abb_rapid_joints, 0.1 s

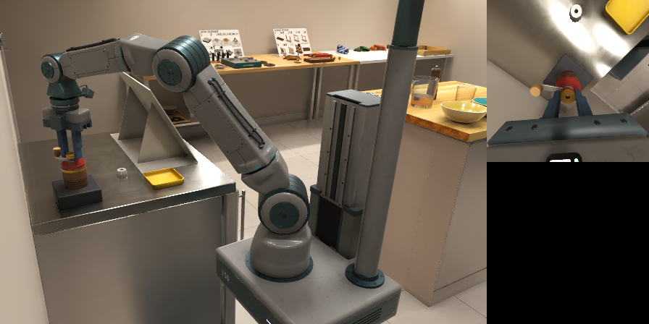R joints 36 32 -24 74 13 77 79, 425 -442 135, 1 0 -100, -66 75 0, 28. Torso joints 446. Base. Camera 613 666 552, -51 -77 -38, -84 54 3
MoveAbsJ [35.5,31.9,-24.2,73.7,13.2,77.0,78.9], vmax, fine, tool0;
g_MoveTo 28.3;
Set_torso [446.4];
Set_base [0.0,0.0,0.0];

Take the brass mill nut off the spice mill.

MoveAbsJ [39.1,31.0,-18.4,73.7,9.7,76.5,52.1], vmax, fine, tool0;
g_MoveTo 0.0;
